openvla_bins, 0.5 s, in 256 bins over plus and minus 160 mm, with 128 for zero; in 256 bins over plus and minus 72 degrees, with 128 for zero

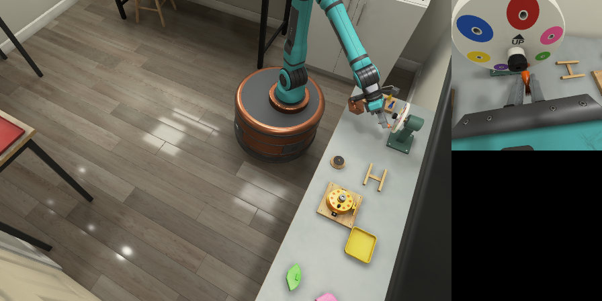R 681 -113 1288, 46 86 23, -48 46 -74, 15. Base. Camera 1952, -3 -52 -85

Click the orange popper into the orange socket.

137 132 124 128 127 127 0 128 128 128
